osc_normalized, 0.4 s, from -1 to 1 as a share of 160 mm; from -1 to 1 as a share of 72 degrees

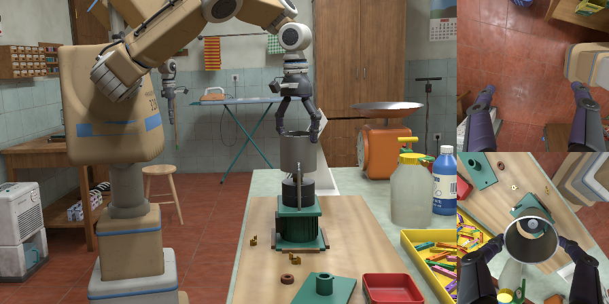R 446 -288 287, 0 0 -100, -50 86 0, 84, tips 0 -53 146, 0 47 147. L 166 714 231, 0 0 -100, 0 -100 0, 126, tips 0 75 146, 0 -74 147. Base. Camera 117 -1365 470, 14 97 -19, 99 -15 -5

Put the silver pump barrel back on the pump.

[-0.013, 0.006, -0.093, 0.000, 0.000, 0.000, -0.10, 0.000, 0.000, 0.000, 0.000, 0.000, 0.000, 0.000, 0.000, 0.000, 0.000, 0.000, 0.000, -1.00, 0.000, 0.000, 0.000, 0.000, 0.000, 0.000, 0.000, 0.000, 0.000]
